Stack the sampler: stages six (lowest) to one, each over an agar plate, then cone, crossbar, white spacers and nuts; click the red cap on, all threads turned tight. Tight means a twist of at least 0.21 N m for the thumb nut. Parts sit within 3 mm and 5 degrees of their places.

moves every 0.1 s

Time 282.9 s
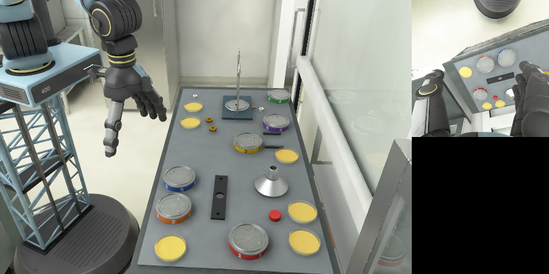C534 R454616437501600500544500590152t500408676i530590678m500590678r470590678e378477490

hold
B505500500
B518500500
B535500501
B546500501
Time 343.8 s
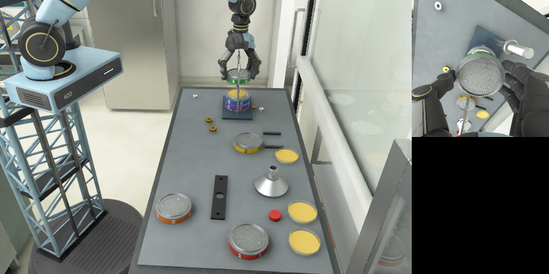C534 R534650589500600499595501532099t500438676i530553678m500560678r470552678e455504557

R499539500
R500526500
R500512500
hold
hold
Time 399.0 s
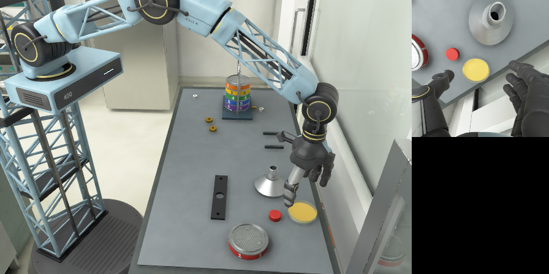C534 R570670435500600500569500573114t500431676i530567678m500568678r470567678e475545476

R505517479499498499500
R502511494
hold
hold
hold
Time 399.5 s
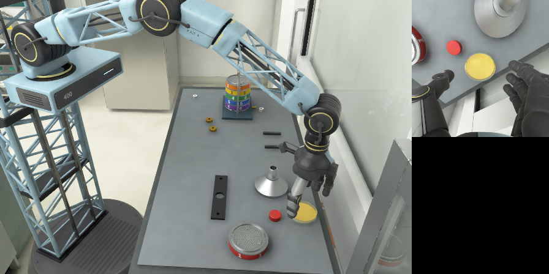C534 R571674432501600499568500573114t500431676i530567678m500568678r470567678e476552473

R499508500t500501500i500498500m500498500r500499500
R499516500t500505500i500495500m500495500r500495500
R499521499i500495500m500495500
R499519499i500495500m500495500r500495500
R499514500i500495500m500495500r500495500
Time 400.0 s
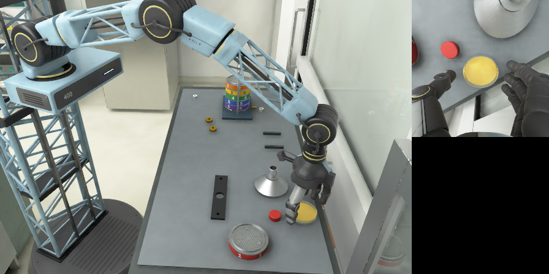C534 R570682432501600499568500573104t500435676i530562678m500562678r470562678e477556472

R499510500t500502500m500495500
R500505500t500503500m500497500r500497500
Rt500504500
Rt500501500i500498500m500498500
Rt500505501i500496500m500496500r500496500
Rt500502500i500498500m500498500r500498500
Rt500505500i500496500m500496500r500495500
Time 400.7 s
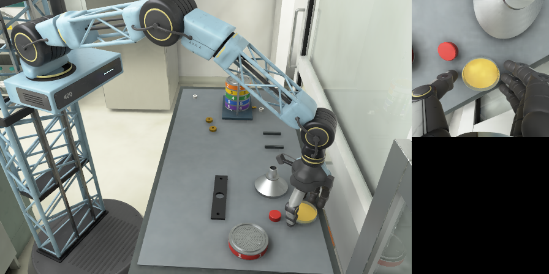C534 R570684432501600499568500573094t500439676i530557678m500556678r470557678e477558472

Rt500507500i500493500m500493500r500493500
Rt500510500i500490500m500490500r500490500
Rt500510500i500489500m500489500r500489500
Rt500509500i500495500m500495500r500495500
Rt500498500i500495500m500501500r500495500
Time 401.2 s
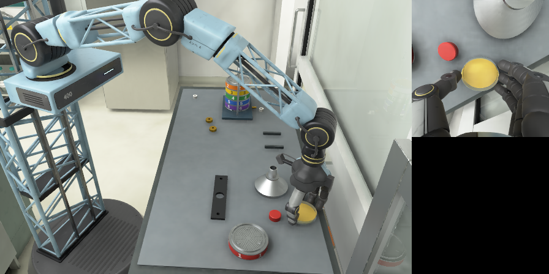C534 R570684432501600499568500573080t500447676i530545678m500550678r470545678e477558472

Rt500502500i500499500m500498500r500499500
Rt500505500i500498500m500495500r500498500
hold
R500499500t500507500i500498500m500494500r500498500
R500491500
R500481501500501500500m500493500
R500464504500503500500t500506499m500492499
R498452508500504501500r500498499
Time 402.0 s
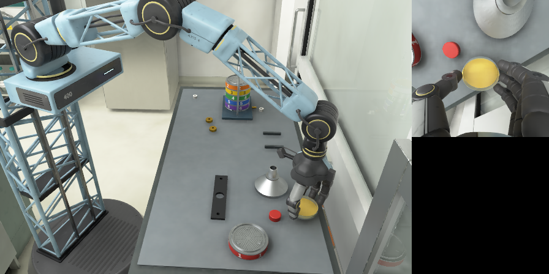C534 R570676433501600499569500572079t500448676i530543678m500551678r470543678e476552473

R496444518500504500500
R493445528500505500500
R491452540500505501500
R489461548500505501500e489456532
R487472555500504501500e489459535
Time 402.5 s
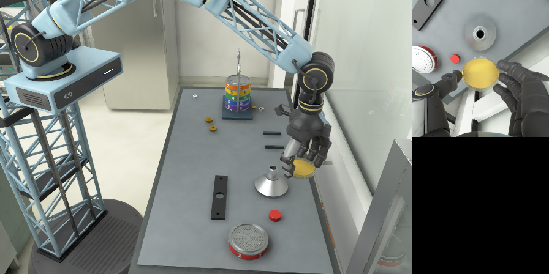C534 R567651449501600499575500566079t500448676i530543678m500550678r470542677e470528484

R486477558501504501500e489464534
R486481560501505501500
R486483560500505500500
R485483561500505501500
R486482560500505501500
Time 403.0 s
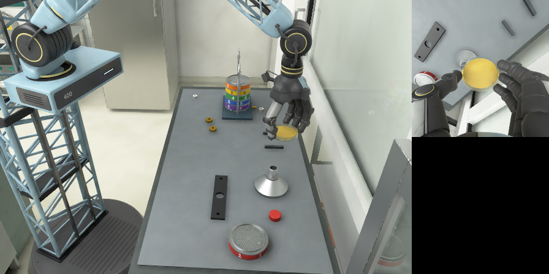C534 R559641480501600499580500559079t500448676i530543678m500550678r470542677e463511502

R486482559501505501500
R486482560501504500500
R486482560500504500500
R486483560500504501500
R486483560500505501500
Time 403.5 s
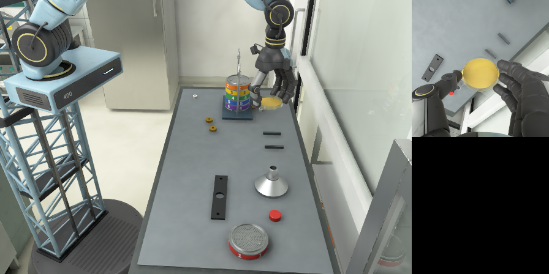C534 R552632511501600499585500553079t500448676i530543678m500550678r470542677e456499518

R486482560501505500500
R486482560501505500500
R486483559500504501500
R487483559500504501500
R486483560500505500500
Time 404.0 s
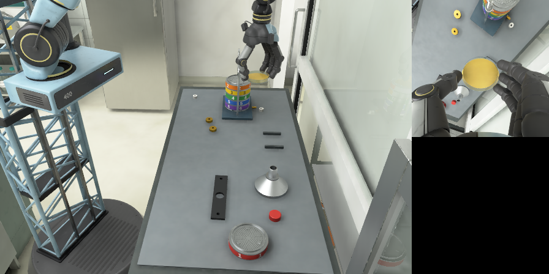C534 R546624539501600499589500546079t500448676i530543678m500550678r470542677e448492533

R485482560500505500500
R486482560500504500500
R487483560501504500500
R486484559501505501500
R486489558500505501500
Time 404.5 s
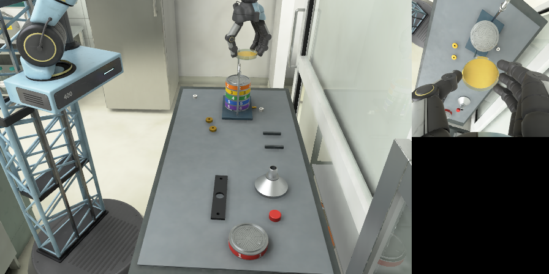C534 R538614573500600499593500537079t500448676i530543678m500550678r470542677e441489545

R487498553500504500500
R492511536500503500500
R496519517500502500500e505507514
R499515503
R499506501501501500500
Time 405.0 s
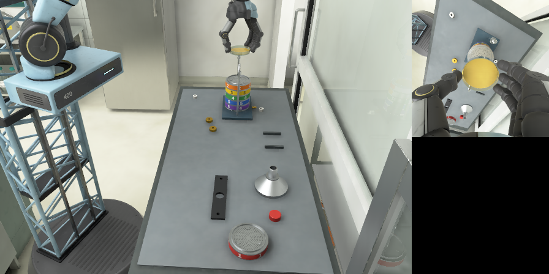C534 R534619589500600499595501532079t500448676i530543678m500550678r470542677e441491554

hold
hold
hold
hold
R500510499501500500500
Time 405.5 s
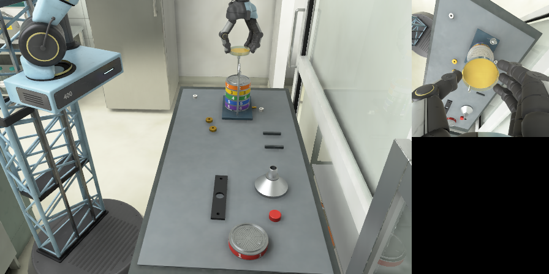C534 R534619589500600499595500532079t500448676i530543678m500550678r470542677e441491554

R500522498502500500500i500499500r500500501
R500538498
R500545500
R499547501
R500542500
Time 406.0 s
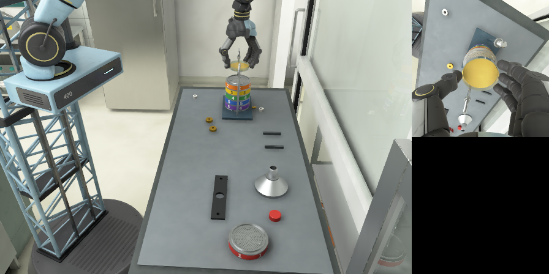C534 R534637589500600501595500532079t500448676i530543678m500550678r470543678e449498556

R499531499
R499520499
R499511500
R499509500
R500505500
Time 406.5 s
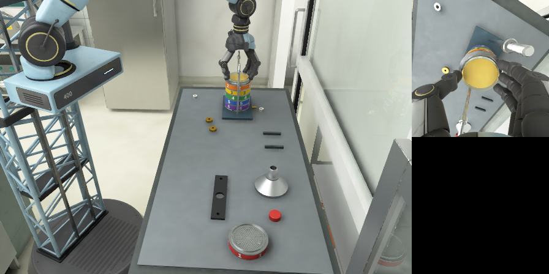C534 R534648589500600501595500532079t500448676i530543678m500550678r470543678e453503557

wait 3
Rt500503500m500496500
Rt500500501i500501500m500500501
Rt500499500m500501500r500501500
hold
Rt500499500i500502500m500501500r500502500
Rt500499500i500502500m500501500r500502500
Rt500495500i500506500m500505500r500506500
Rt500492500i500512500m500508500r500512500
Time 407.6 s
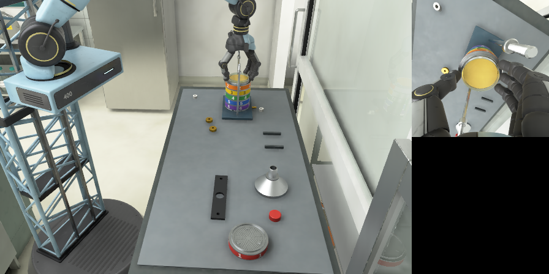C534 R534649589500600501595500532087t500445676i530547678m500555678r470547678e454503557

Rt500489500i500515500m500510500r500515500
Rt500489500i500515500m500511500r500515500
Rt500488500i500513500m500511500r500513500
Rt500491500i500510500m500509500r500510500
Rm500505500
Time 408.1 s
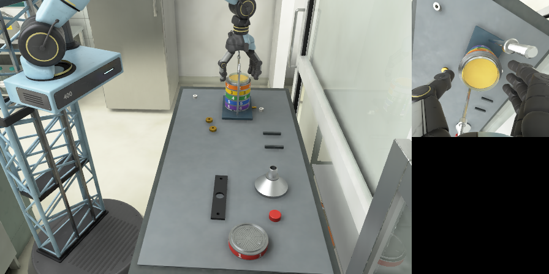C534 R534649589500600501595500532117t500430676i530567678m500570678r470567679e454503557

Rt500498500m500501500
Rm500499500
hold
R500499500
hold
R499492499
R499481499
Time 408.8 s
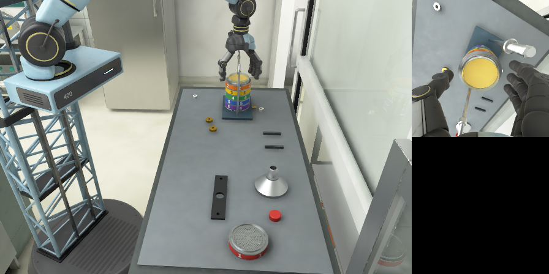C534 R534648589500600501595500532118t500429676i530568678m500570678r470569679e453502557

R500465495
R500452489
R500449475
R499457459
R499475447
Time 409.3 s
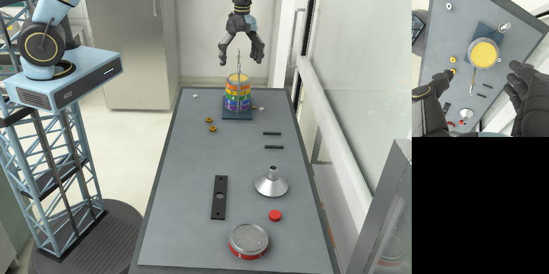C534 R534626579501600501595499532118t500429676i530569678m500570678r470569679e443491549

R499493440
R498507438e499496478
R498514438499501501500
R498517438
R498518438
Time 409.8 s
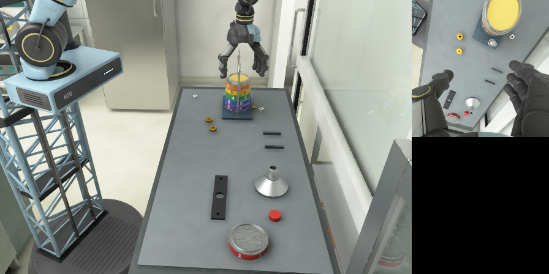C534 R533628548500600501595500531118t500429676i530569678m500570678r470569679e442489536

R498518438
R497518439
R497517439
R498517438
R498517438
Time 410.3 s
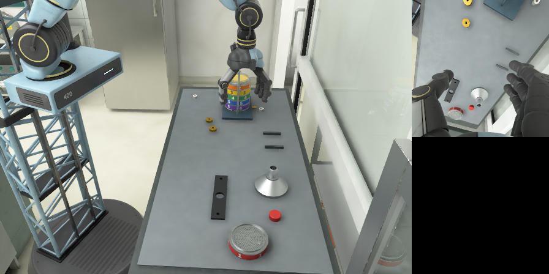C534 R532638516500600500595500531118t500429676i530569678m500570678r470569679e447491522

R498518439500501500500
R498517439
R498517439
R497518439
R497518439
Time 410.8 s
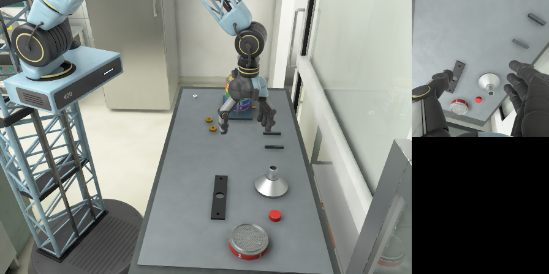C534 R531647484500600501595500530118t500429676i530569678m500570678r470569679e451497505

R498518439e509515471
R498517438499501499500
R498517439
R497518439
R498517439
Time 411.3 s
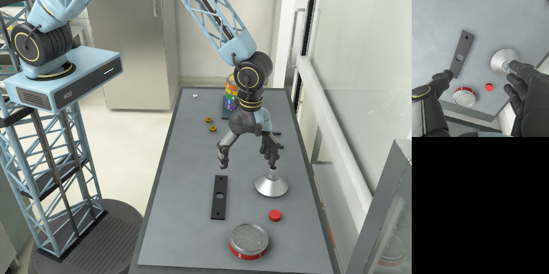C534 R529656452500600500596500530118t500429676i530569678m500570678r470569679e455507488

R498518439
R498517439
R498518439
R498517439
R498518441499501500500
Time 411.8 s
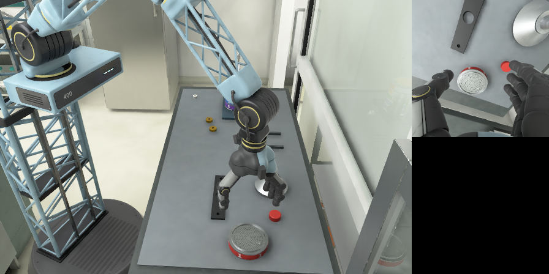C534 R528665420500600500596500530118t500429676i530569678m500570678r470569679e457520469

R498517451
R499518469
R500514485
R500507495
hold
